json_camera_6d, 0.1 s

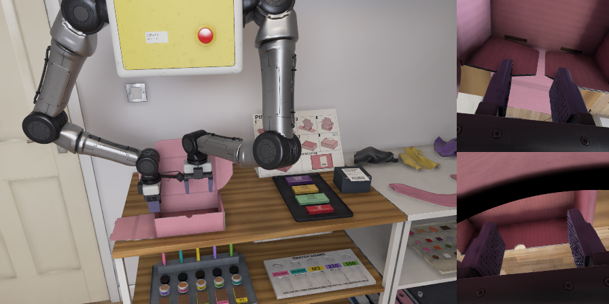R -105 127 1157, 1 93 38, 99 -6 12, 70. L -261 187 1162, 2 89 45, 13 44 -89, 43. Base. Camera 677, -3 -93 -37
{"right": {"position": [-0.105, 0.127, 1.157], "rotation": [-0.132, -0.374, 0.918, 0.991, -0.063, 0.117], "gripper": 0.070}, "left": {"position": [-0.261, 0.187, 1.162], "rotation": [0.991, -0.082, 0.109, 0.135, 0.443, -0.886], "gripper": 0.043}, "base": [0.000, 0.000, 0.000]}

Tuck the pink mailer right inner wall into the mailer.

{"right": {"position": [-0.097, 0.131, 1.153], "rotation": [-0.132, -0.365, 0.922, 0.991, -0.079, 0.110], "gripper": 0.070}, "left": {"position": [-0.261, 0.189, 1.161], "rotation": [0.991, -0.082, 0.109, 0.134, 0.443, -0.887], "gripper": 0.043}, "base": [0.000, 0.000, 0.000]}
